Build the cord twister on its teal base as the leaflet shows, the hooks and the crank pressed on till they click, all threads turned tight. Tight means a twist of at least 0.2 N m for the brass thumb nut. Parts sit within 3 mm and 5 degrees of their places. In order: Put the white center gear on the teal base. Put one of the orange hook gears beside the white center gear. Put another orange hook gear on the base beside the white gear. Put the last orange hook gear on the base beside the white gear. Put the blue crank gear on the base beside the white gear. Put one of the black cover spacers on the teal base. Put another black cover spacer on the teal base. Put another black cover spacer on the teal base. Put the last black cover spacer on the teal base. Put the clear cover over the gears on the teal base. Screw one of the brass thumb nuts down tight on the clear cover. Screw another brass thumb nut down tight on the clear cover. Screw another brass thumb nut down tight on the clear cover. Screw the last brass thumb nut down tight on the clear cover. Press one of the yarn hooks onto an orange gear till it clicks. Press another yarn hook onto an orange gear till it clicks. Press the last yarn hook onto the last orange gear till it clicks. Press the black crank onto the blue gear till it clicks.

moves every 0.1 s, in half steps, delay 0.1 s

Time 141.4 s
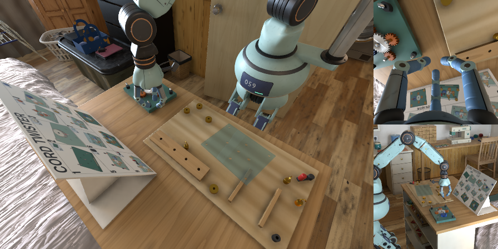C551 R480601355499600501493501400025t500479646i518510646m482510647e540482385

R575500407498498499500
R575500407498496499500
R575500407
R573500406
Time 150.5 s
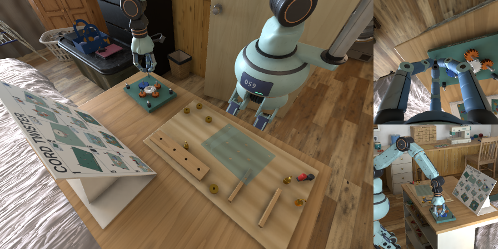C551 R460609424500600500495500400010t500487646i511506646m488506646e524487418

R500512500
R500512500
R500510500
R500510500
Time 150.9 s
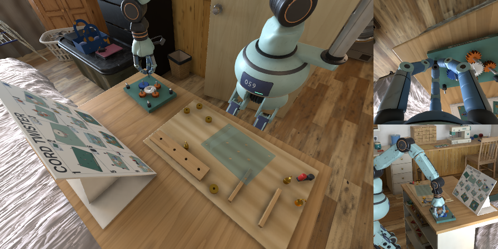C551 R460611424500600500495500400010t500487646i511506646m488506646e523489418

R500512500
R500512500
R500510500
R500510500
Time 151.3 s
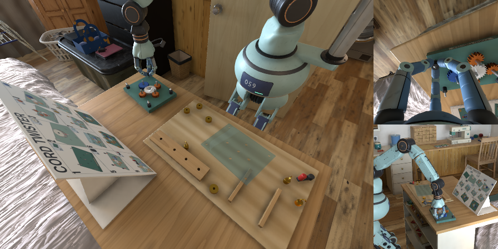C551 R460614424500600500495500400010t500487646i511506646m488506646e522490418

R500510500
R500512500
R500512500
R500510500
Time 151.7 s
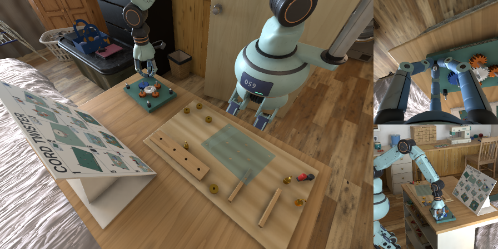C551 R460616424500600500495500400010t500487646i511506646m488506646e521491418

R500508500
R500508500
R500500500
hold
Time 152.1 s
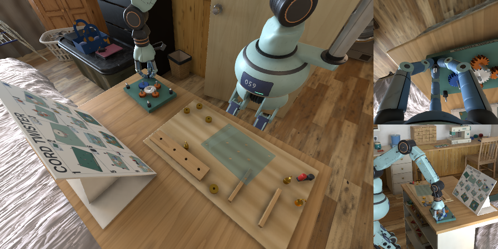C551 R460617424499600500495500400010t500487646i511506646m488506646e521492418

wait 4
Rt500509496i491495495m511493494
R500498500t500504498i496498498m505497497
Rt500499500i501500500m499500500
R500498500t500497500i502501500m498501500
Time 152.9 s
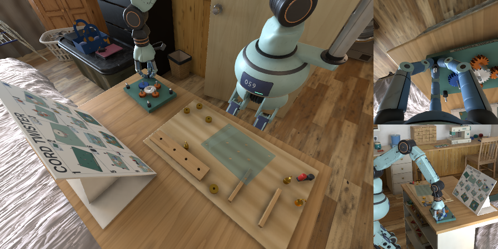C551 R460617424500600500495500400011t500487646i511507646m487507646e521491418

R500492500t500495500i504502500m496502500
R500480500
R500466500
R504454495498502499500t500495500i506503500m495503500
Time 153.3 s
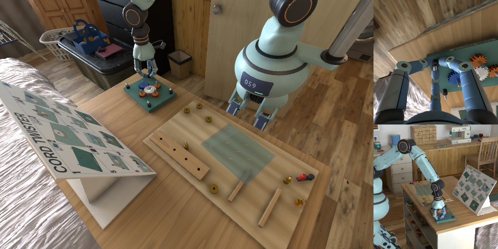C551 R460615424500600500495500400019t500482646i515508646m484508646e522490418

R516448481498510499500t500483500i516509500m485509500
R531450464498520499500t500472500i525515500m476515500
R544464444499528497500t500465500i531518500m469518500
R554478433497536496500t500467500i530518500m470518500
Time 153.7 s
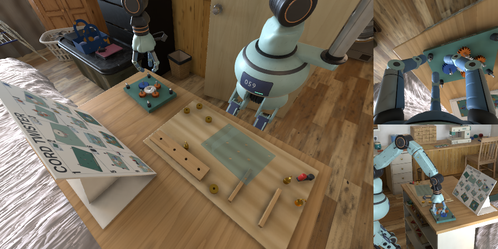C551 R465603418500600499485499401063t500459647i534519647m466519647e531481414

R556490429497542496500
R558496428497544496500
R559500426497546496500
R559500426497546496500
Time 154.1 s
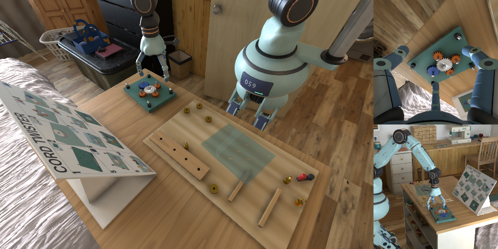C551 R476601405501600498458499409118t500433647i558533647m442534647e536476409

R559500426496546494500
R559500426496546494500
R558500428498546495500
R558500428498546495500
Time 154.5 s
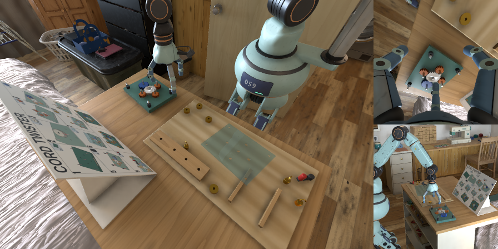C551 R491601387503600496426500432120t500432647i559534646m441534647e545471401

R559502426498548495500
R559502426498548495500
R557500427496546494500
R557500427496546494500
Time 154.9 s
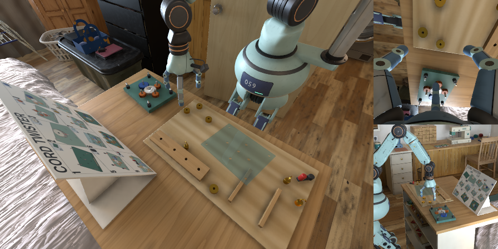C551 R504601371505600494407502463120t500432647i559534646m441534647e551469395

R558500428498546495500
R559498426499546493500
R559498426499546493500
R559500426499546493500
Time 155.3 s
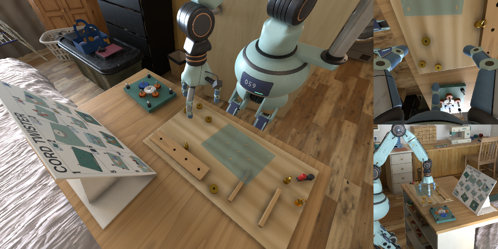C551 R516601357506600493400505492120t500432647i559534646m441534647e555469391

R558502428499546493500
R558500428499546493500
R559500426499546493500
R558500428499546493500
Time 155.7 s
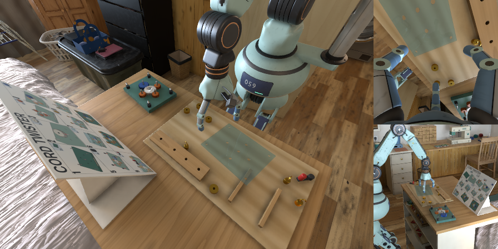C551 R531601339507599491406510531120t500432647i559534646m441534647e562469383

R558502428500546491500
R557502427500546491500
R555506431500542491500
R552512438499538493500
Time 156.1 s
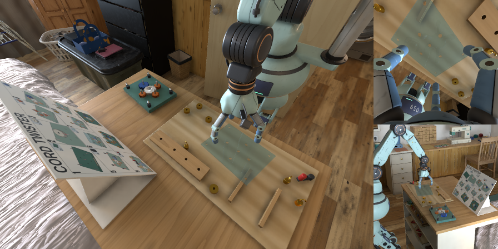C551 R542601325509599489420514559120t500432647i559534646m441534647e565471378

R539518450499532493500
R529524463498524495500
R517524479499514497500
R505520494
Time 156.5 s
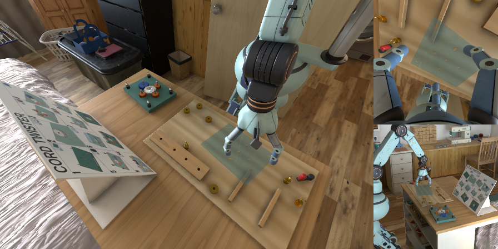C551 R552606314510599487438517577120t500432647i559534646m441534647e567475370

R501512498
hold
hold
hold
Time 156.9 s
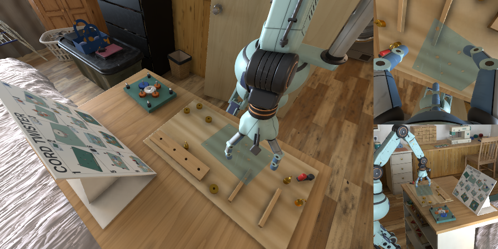C551 R552608313510599486439517577120t500432647i559534646m441534647e567476369

Rt500497500i502501500m498501500
Rt500486497i512507497m488506497
Rt500474491i525514491m475514491
Rt500467484i531518484m469518484
Rt500474484i525514484m475515484
